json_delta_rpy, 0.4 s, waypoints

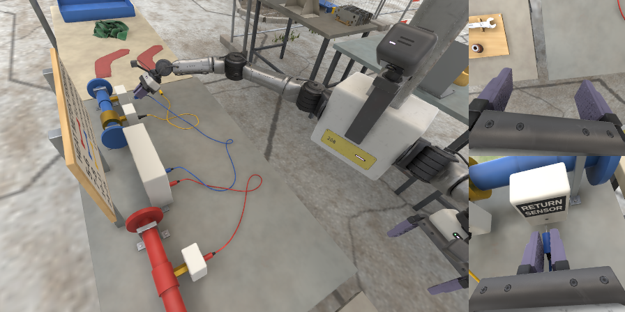R 508 -839 76, 78 -19 -59, -24 -97 0, 13. L 479 257 288, 37 -17 -91, -49 -87 -3, 94. Base. Camera 847 81 710, -50 -42 -76, -72 69 8

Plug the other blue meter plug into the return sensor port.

{"right": {"position": {"x": 13.2, "y": -6.3, "z": -0.2}, "rotation": {"roll": -0.1, "pitch": 0.0, "yaw": -0.2}, "grip": 0.01}, "left": {"position": {"x": 0.1, "y": 0.2, "z": -0.2}}}
